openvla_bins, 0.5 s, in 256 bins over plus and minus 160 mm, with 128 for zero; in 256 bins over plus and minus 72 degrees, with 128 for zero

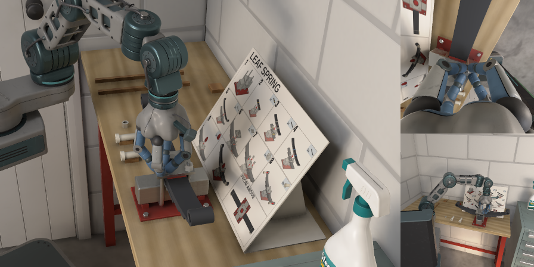R -82 68 1297, -5 82 56, -99 -13 10, 11, tips 0 -15 156, 15 0 157, 0 16 157, -17 0 157. Base. Camera 913, 5 -83 -56

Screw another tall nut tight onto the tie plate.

128 124 125 129 103 111 29 128 115 134 148 127 138 126 149 139 108 127 137 128 128 128
